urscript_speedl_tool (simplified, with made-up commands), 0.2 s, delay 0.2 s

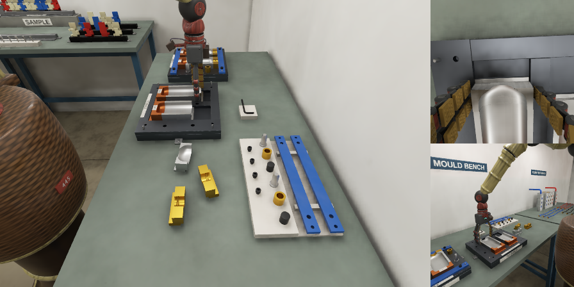R -69 424 772, 0 100 0, 2 0 -100, 92. Camera 481, 0 67 74, 100 1 0

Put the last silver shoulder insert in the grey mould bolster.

speedl(in_tool([-0.005, 0.028, -0.093, 0.00, 0.00, 0.00]), a=5)
rq_move(55)
